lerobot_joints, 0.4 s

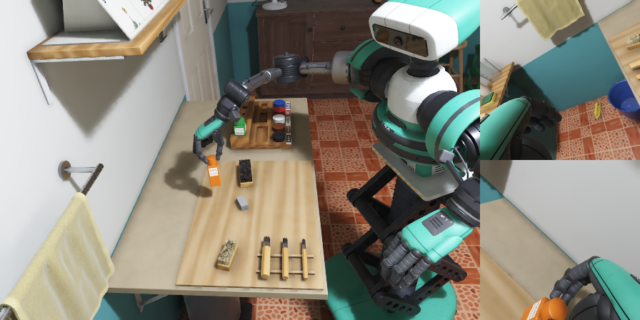R joints 86 47 -72 98 54 -78 59, 605 -181 179, -1 6 -100, 99 -15 -2, 20, tips 14 27 124, 23 62 125, 6 63 125, -10 43 55, -22 42 50. L joints -8 53 59 134 76 -105 11, 334 419 263, 0 -1 -100, -100 2 0, 85, tips 15 3 125, 21 -97 125, 4 -97 125, -12 -97 122, -28 -98 106. Torso joints 239. Base. Camera 718 800 857, -17 -80 -58, -96 26 -8
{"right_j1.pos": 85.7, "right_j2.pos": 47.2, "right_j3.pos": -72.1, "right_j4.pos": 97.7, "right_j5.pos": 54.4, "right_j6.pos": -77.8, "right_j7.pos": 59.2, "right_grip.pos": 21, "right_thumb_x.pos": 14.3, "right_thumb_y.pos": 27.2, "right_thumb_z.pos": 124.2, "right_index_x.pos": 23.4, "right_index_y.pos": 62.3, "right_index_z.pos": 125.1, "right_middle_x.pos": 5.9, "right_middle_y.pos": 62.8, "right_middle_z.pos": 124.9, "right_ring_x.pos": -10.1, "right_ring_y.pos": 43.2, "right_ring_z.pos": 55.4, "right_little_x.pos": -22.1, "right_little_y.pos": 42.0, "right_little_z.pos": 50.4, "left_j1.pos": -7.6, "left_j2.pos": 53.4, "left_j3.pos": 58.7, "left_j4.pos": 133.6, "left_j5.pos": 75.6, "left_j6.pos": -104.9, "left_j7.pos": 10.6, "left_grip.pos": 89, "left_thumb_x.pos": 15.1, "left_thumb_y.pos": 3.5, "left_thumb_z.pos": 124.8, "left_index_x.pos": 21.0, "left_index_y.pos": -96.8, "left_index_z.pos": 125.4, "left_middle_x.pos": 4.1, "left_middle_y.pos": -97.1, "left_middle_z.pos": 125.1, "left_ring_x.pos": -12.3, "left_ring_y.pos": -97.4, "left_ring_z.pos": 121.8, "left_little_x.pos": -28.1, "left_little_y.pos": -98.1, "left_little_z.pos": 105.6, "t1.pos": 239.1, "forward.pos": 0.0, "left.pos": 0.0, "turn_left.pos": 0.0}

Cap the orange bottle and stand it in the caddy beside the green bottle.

{"right_j1.pos": 86.1, "right_j2.pos": 62.9, "right_j3.pos": -67.9, "right_j4.pos": 106.0, "right_j5.pos": 63.0, "right_j6.pos": -78.4, "right_j7.pos": 54.4, "right_grip.pos": 6, "right_thumb_x.pos": 18.0, "right_thumb_y.pos": 54.1, "right_thumb_z.pos": 115.3, "right_index_x.pos": 21.3, "right_index_y.pos": 49.0, "right_index_z.pos": 120.2, "right_middle_x.pos": 5.2, "right_middle_y.pos": 50.1, "right_middle_z.pos": 119.2, "right_ring_x.pos": -10.3, "right_ring_y.pos": 43.4, "right_ring_z.pos": 55.1, "right_little_x.pos": -21.7, "right_little_y.pos": 42.0, "right_little_z.pos": 50.4, "left_j1.pos": -7.7, "left_j2.pos": 53.3, "left_j3.pos": 58.7, "left_j4.pos": 133.7, "left_j5.pos": 75.5, "left_j6.pos": -104.9, "left_j7.pos": 10.5, "left_grip.pos": 89, "left_thumb_x.pos": 15.0, "left_thumb_y.pos": 3.5, "left_thumb_z.pos": 124.8, "left_index_x.pos": 21.1, "left_index_y.pos": -96.8, "left_index_z.pos": 125.7, "left_middle_x.pos": 4.1, "left_middle_y.pos": -96.6, "left_middle_z.pos": 124.9, "left_ring_x.pos": -12.4, "left_ring_y.pos": -96.9, "left_ring_z.pos": 121.9, "left_little_x.pos": -28.1, "left_little_y.pos": -98.1, "left_little_z.pos": 105.5, "t1.pos": 239.5, "forward.pos": 0.0, "left.pos": -0.1, "turn_left.pos": 0.0}
